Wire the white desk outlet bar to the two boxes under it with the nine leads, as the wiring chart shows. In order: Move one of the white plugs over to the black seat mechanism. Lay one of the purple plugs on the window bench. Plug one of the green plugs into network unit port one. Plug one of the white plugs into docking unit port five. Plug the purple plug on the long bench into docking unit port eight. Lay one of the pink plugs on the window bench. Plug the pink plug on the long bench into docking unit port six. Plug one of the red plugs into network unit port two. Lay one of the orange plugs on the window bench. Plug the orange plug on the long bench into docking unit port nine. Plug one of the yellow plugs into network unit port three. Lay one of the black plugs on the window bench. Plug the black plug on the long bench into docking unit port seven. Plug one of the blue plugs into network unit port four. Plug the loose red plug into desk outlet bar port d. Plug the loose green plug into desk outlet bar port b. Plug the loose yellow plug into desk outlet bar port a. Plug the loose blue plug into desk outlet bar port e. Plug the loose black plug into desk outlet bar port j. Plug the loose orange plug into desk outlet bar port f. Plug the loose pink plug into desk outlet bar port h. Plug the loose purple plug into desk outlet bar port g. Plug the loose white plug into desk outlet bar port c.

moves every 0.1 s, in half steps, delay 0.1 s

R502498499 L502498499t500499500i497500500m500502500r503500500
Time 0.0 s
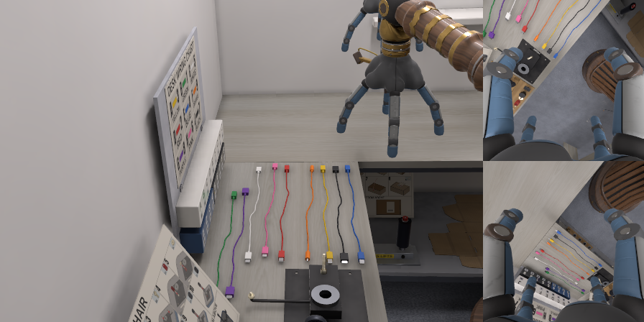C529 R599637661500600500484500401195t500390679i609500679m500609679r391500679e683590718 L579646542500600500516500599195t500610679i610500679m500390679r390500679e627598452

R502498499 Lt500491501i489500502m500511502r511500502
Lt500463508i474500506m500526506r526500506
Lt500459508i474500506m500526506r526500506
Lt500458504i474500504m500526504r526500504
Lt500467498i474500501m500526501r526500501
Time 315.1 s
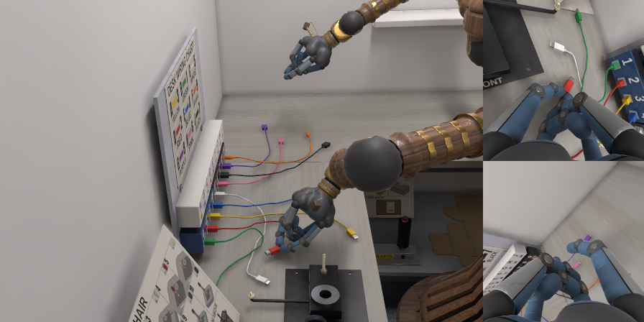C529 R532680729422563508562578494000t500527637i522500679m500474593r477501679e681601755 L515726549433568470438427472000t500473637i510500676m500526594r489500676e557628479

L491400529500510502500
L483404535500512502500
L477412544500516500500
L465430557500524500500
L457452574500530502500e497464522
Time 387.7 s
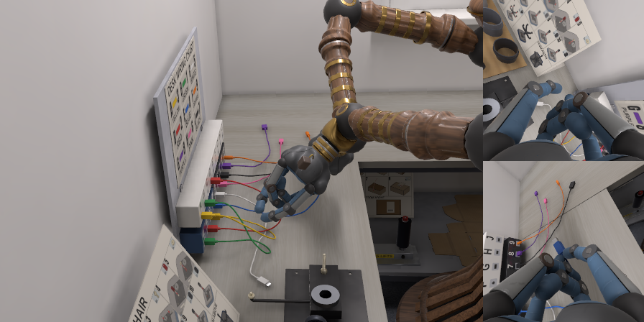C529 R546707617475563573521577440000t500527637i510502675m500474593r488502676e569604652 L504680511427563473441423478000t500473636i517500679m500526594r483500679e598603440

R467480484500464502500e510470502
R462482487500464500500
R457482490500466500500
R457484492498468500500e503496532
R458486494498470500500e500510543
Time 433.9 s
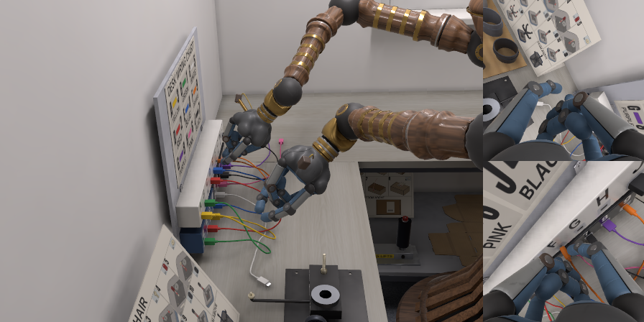C529 R476703620431573505572569494000t500527637i519501679m500474594r482502679e578616699 L504680511427563473441423478000t500473637i517500679m500526593r483500679e598603440

Ri499499500
hold
Rr500499500
hold
R506502501
R510506502
R516512502501500502500
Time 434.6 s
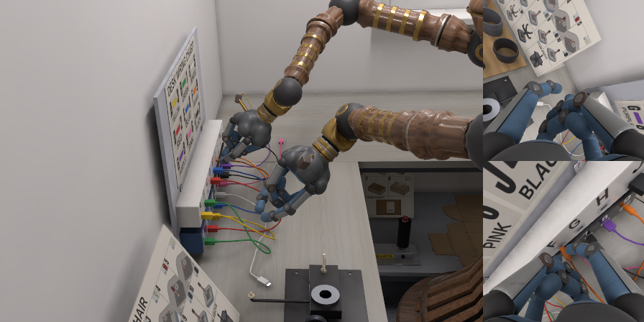C529 R477703620432573505572569494000t500527637i518501679m500474593r482500679e579616699 L504680511427563473441423478000t500473637i517500679m500526594r483500679e598603440

R520514501501500504500
R516512500499500504500
R512508503e498506500
R508504502500500502500e497500495
Re497502495
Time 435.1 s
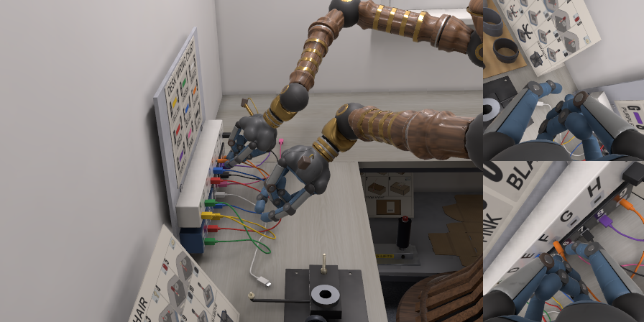C529 R480707620430571506571570494000t500527636i518501679m500474593r482500679e579617700 L504680511427563473441423478000t500473637i517500679m500526593r483500679e598603440

hold
hold
Ri487499497r512500497
Ri478499486r522500486
Ri478500486r522500486
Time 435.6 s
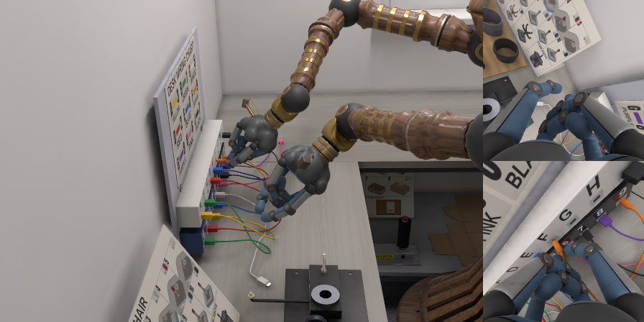C529 R480707620429571506570571494000t500527637i510500677m500474593r490500677e579617700 L504680511427563473441423478000t500473637i517500679m500526593r483500679e598603440

Ri479500485r521500485
Ri479501485r521501485
hold
hold
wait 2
R500494500
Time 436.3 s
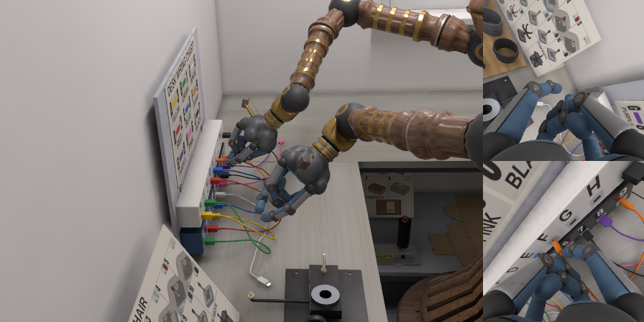C529 R480707620429571506570571494000t500527636i510499675m500474594r491500675e579617700 L504680511427563473441423478000t500473637i517500679m500526594r483500679e598603440

R498494501
R493494502
R487496503
R483496504
R478498505
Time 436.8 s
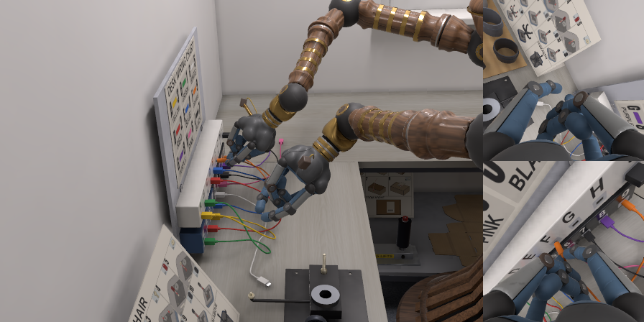C529 R478706620430571505571571494000t500527637i509504674m500474593r491505675e578617699 L504680511427563473441422478000t500473637i517500679m500526593r483500679e598603440

R480498505
R483498504i483494489r520493486
R485494503i485494490r518493487
R485492504
R485490504
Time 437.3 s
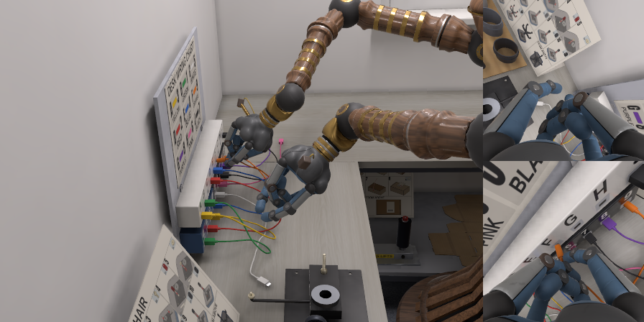C529 R477706620430571505571570494000t500527636i504507670m500474594r492509674e578618699 L504680511427563473441422478000t500473637i517500679m500526593r483500679e598603440

hold
hold
R487494503
R487496503
hold
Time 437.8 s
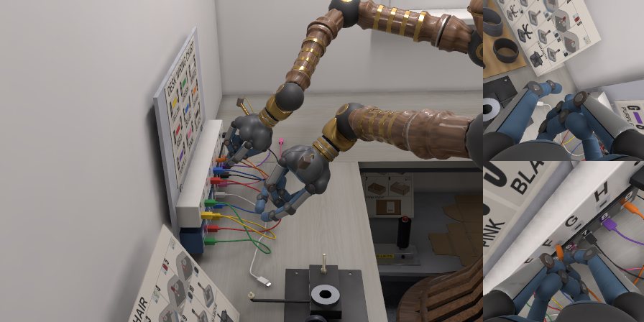C529 R477706620430571505571570494000t500527636i503508670m500474594r491510674e578618698 L504680511427563473441422478000t500473637i517500679m500526593r483500679e598603440

hold
hold
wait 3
R486496505
R486498507
R488500507
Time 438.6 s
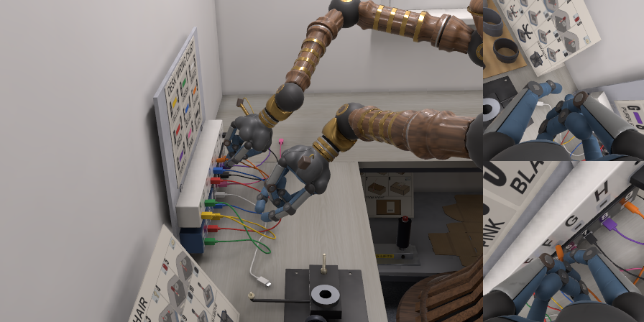C529 R477706620430571505571570494000t500527636i503508670m500474594r491510674e578618699 L504680511427563473441422478000t500473637i517500679m500526593r483500679e598603440

R487502509
R486500509
R489494503
R498488501
hold
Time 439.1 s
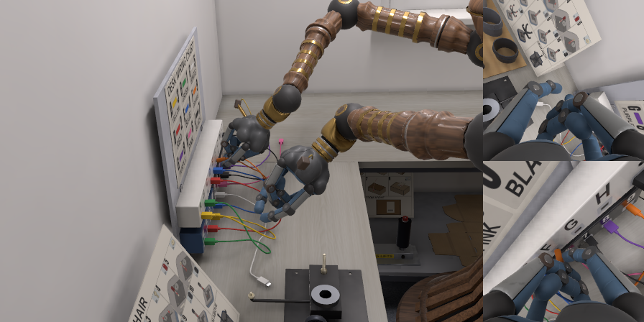C529 R475707621430571505571570494000t500527636i504504671m500474594r491506675e578618699 L503680511427563473441423478000t500473637i517500679m500526594r483500679e598603440

hold
R504498501500500500500
hold
hold
hold
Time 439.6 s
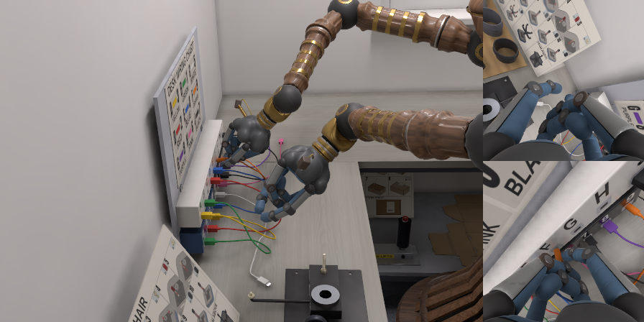C529 R475707621430571506571570495000t500527637i504503671m500474593r491505675e578619699 L504680511427563473441423478000t500473636i517500679m500526593r483500679e598603440

hold
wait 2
R514492501500500502500
R525490500
R521490499
hold
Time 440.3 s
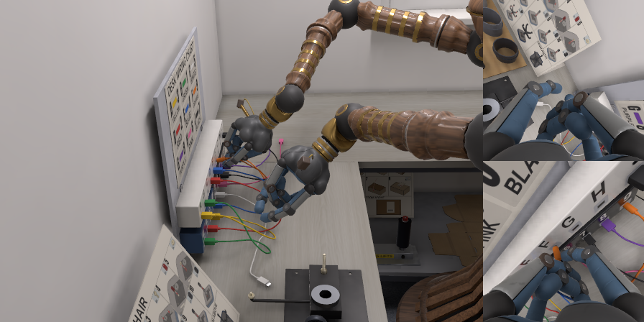C529 R478707621429571505570571495000t500527637i503501671m500474593r492504674e579618700 L504680511427563473441423478000t500473637i517500679m500526593r483500679e598603440

Ri486499490
hold
hold
Ri512499508r493495504
Ri514499508r491495504
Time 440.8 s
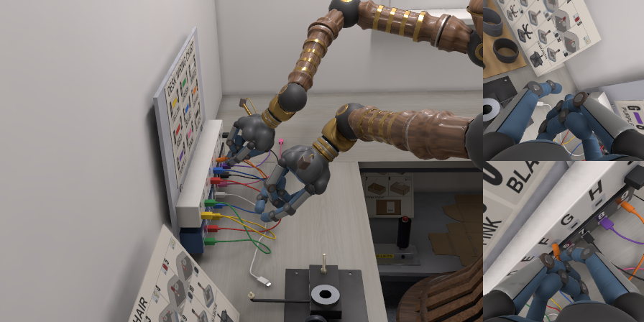C529 R478706621429571505570571495000t500527637i503501671m500474594r492505674e579618700 L504680511427563473441423478000t500473636i517500679m500526594r483500679e598603440

Rr491495504
Ri510500504r485492506
Ri504500502r485489506
Ri501500501r491492504
Rr503501500
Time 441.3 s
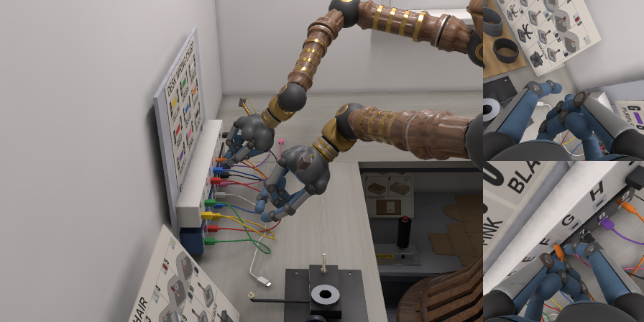C529 R478706621429571505570571495000t500527636i518500679m500474594r474494682e579618700 L504680511427563473441423478000t500473637i517500679m500526593r483500679e598603440

Rr508506497
Rr509506496
hold
hold
hold
